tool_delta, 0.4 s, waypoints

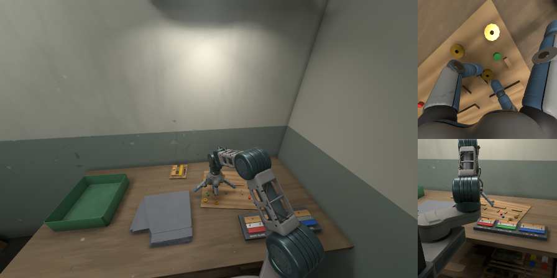R 37 739 585, 0 100 0, -10 0 99, 30, tips 0 -25 158, 124 0 138, 0 24 157, -124 0 138. Base. Camera 773, 0 52 85, 100 0 0

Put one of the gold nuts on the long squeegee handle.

R500500508499500500501t500500500i500500500m500501501r501500500 B500500500
